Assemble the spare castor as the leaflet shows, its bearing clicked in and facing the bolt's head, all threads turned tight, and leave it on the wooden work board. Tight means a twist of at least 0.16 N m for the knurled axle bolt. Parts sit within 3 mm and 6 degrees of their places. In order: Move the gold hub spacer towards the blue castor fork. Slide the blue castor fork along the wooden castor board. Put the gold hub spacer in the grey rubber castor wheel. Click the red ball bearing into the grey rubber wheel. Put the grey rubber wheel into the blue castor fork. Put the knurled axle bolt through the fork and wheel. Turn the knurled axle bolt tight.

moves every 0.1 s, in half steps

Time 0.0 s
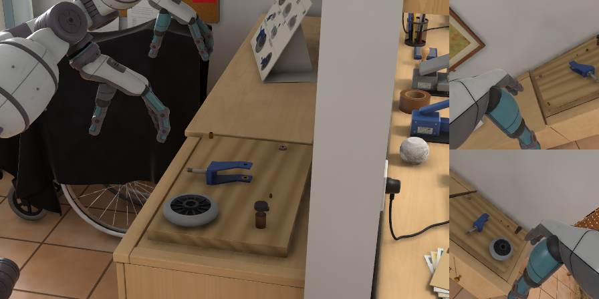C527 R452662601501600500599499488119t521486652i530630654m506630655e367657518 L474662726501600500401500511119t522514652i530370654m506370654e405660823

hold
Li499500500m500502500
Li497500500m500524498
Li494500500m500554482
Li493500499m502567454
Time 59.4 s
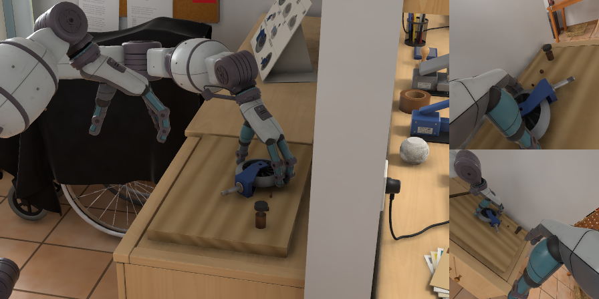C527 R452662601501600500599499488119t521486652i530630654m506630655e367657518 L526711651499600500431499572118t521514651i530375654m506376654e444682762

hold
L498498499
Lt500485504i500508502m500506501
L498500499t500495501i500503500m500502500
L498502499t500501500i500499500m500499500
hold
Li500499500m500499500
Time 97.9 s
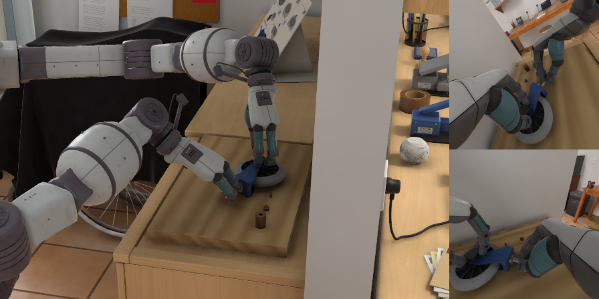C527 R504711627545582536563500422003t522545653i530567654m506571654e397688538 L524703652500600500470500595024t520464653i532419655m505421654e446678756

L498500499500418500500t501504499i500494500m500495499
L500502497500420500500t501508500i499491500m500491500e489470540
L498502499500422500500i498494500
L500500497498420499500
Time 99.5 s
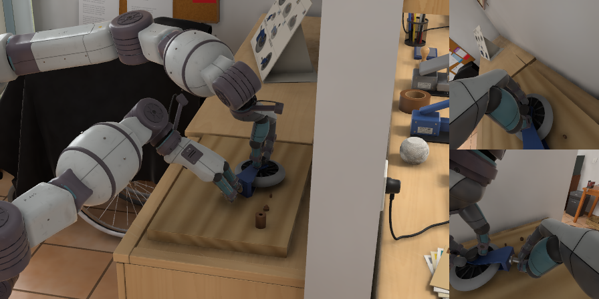C527 R504711627545582536563500422003t522545653i530567654m506570654e396688538 L524703651500600499463499407023t521464653i530420655m506421655e445650719

L500500503503496500500t500501500i500502499m500499500
Lt502487496i499511497m500501498
Lt502475490i499519494m500505496
Lt502479493i500515496m500505498
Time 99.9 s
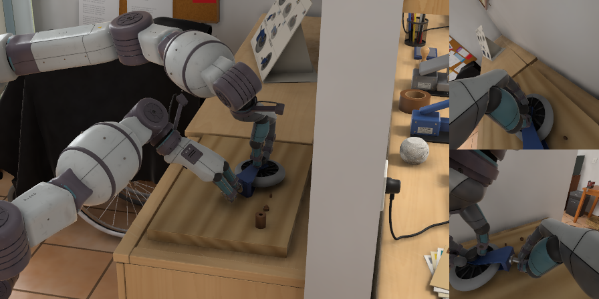C527 R504711627545582536563500422003t522545653i530567654m506570654e396688538 L524703651500600500464500407021t521462652i529421654m506423653e445650718

Lt502479493i500515495m500505498
L502500501t502478493i500516495
hold
Lt502477492
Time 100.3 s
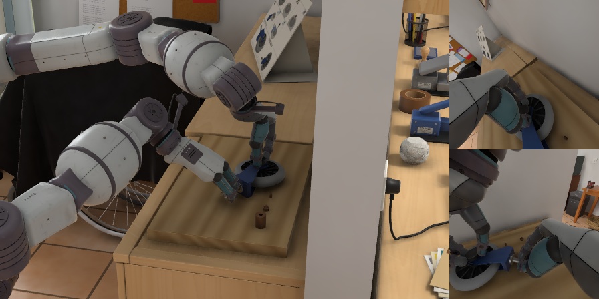C527 R504711627545582536563500422003t522545653i530567654m506570654e396688538 L524703651500600500464500407020t521463652i530421654m506423653e445650717

Lt503473490i499518493m501505498
Lt504469488i499521492m501506497
L503500502500502500500t504468487i499522492m500507497
L502500501500530500500m500507497e499484537
L502500501500568500500
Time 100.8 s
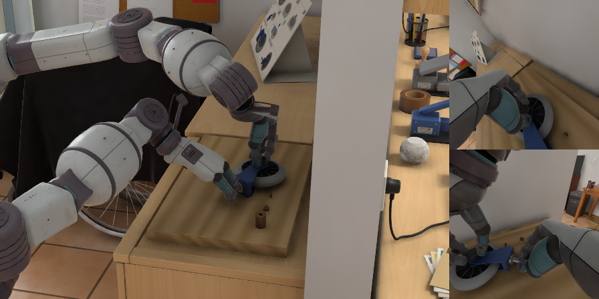C527 R504711627545582536563500422003t522545653i530567654m506570654e396688538 L524703651500600501450501414019t521462652i530421654m506423653e445649720

L499500504497590500500e501482610
L499500504497596500500e495484618
L498500503497596500500
L499500502497596500500e490510611
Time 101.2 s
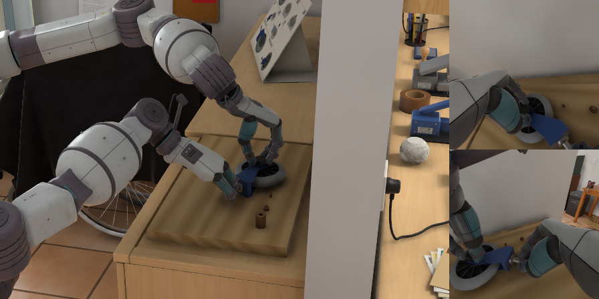C527 R504711627545582536563500422003t522545653i530567654m506570654e396688538 L524703651500600501406500467019t521462652i530421654m506423653e445646742

L500500503496598502500
L498500503496598502500e489530593
L498500503496592499500e489528580
L499500502496586499500e489522560
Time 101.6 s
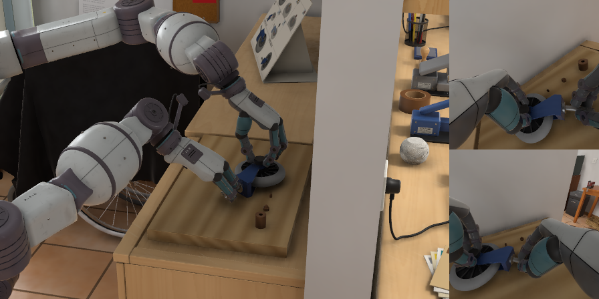C527 R504711627545582536563500422003t522545653i530567654m506570654e396688537 L524703652501600501406500535019t521461652i530421654m506423653e443650761

L500500503496580502500
L502500501496576502500
L502500501497574500500e506544505
L502498501497574500500
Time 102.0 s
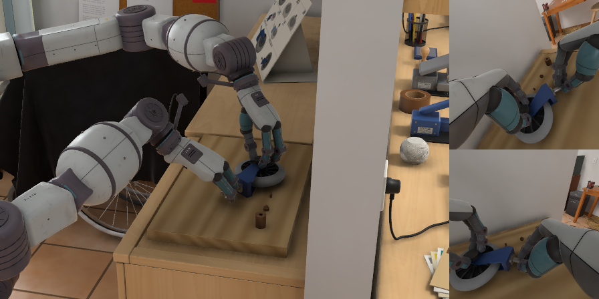C527 R504711627545582536563500422003t522545653i530567654m506570654e396688537 L524703652501600500440500580019t521461652i530421654m506423653e442658766

L501498498499576502500e516572467
L503498500499576502500t502478492i499517494m500505498e520594445
L503500502499580502500t501493499i500505499m500501500
L503502502500578500500t500501500i500499500m500499500
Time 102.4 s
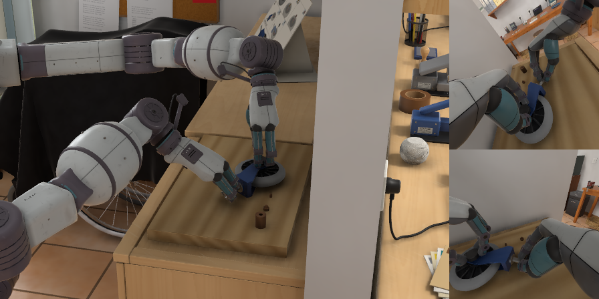C527 R504711627545582536563500422003t522545653i530567654m506570654e396688538 L524703652501600499494501600021t522462652i531420655m505422653e446673756

L500498500500524500500
L498498499502456501500m500499500
L497498500502424501500t500500499i500499500m500499500
L497500500499420502500t500502500i500497500m500497500
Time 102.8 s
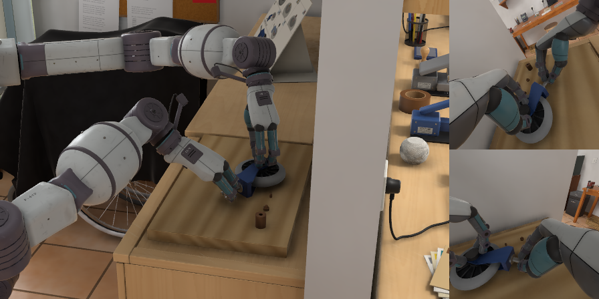C527 R504711627545582536563500422003t522545653i530567654m506570654e396688538 L524703652500600500465500594025t521464652i531418655m505420654e445673759

L498502499500422500500t500508501i500493500m500492500
L501500498500422500500i499493500m500491500e491464528
L500500497500422500500i499496500m500494501
L500500497501420498500i499500500m500499501
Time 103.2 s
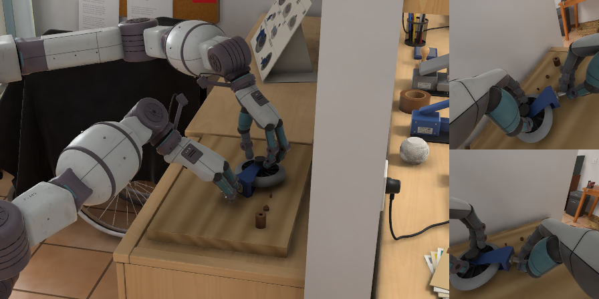C527 R504711627545582536563500422003t522545653i530567654m506570654e396688538 L524703652499600500419499558040t521471653i530411655m505411654e443667765

L500504497501418498500i500501500e503464480
L502500497501414498500
L501500498503408500500
L501500496503404500500e512468423
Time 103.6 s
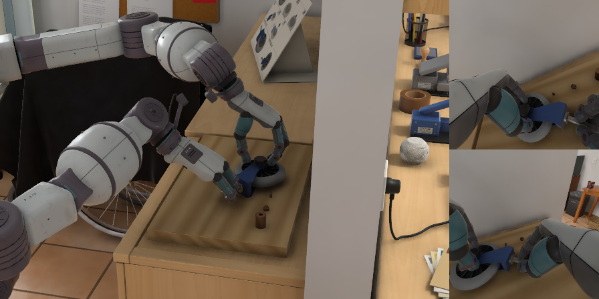C527 R504711627545582536563500422003t522545653i530567654m506570654e396688538 L524703652499600498400499496039t521472653i530412655m505412655e445660757

L502502497503404500500
L504498498504402501500t500498500i500503500m500503500
L504500498504402501500t500494500i500507500m500506500e508488385
L502500497506418499500t500491500i500510500m500509500e503480396
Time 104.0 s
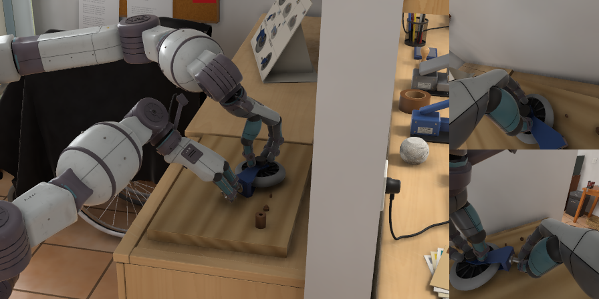C527 R504711627545582536563500422003t522545653i530567654m506570654e397688538 L525703651500600498427498431031t521468653i530417655m505417655e447657737

L500500497506454499500t500489500i500511500m500511500
Lt500490500i500506500m500505500
Lt501503500i500501499m500505500
Lt502490497i499510497m501503498
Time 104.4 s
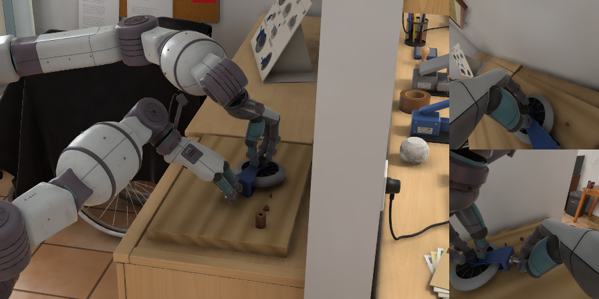C527 R504711627545582536563500422003t522545653i530567654m506570654e397688538 L524702651500600499436500423023t521465654i530420655m505423655e447655729

L500502500502512501500t503476492i499518494m501507497
L498502499500544500500t504462485i499526490m501510494e499496550
L497500500500570500500m500511495
Rt499511496i499496498 L498500503499578502500i499526490e492498592
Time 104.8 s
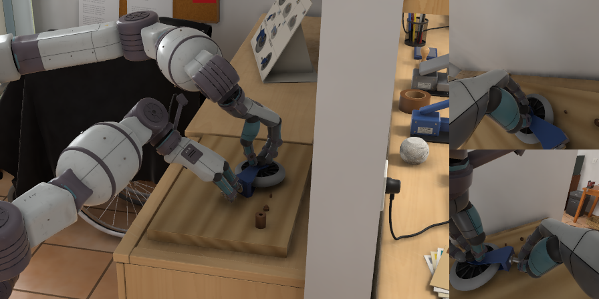C527 R504711627545582536563500422003t522545653i530567654m506570654e396688538 L524703651500600501413500450019t522462653i530421655m505424654e447655738

L499500502497580500500
L499500502497582500500i500527490
L498500503497574500500e490518575
L499500502497556500500
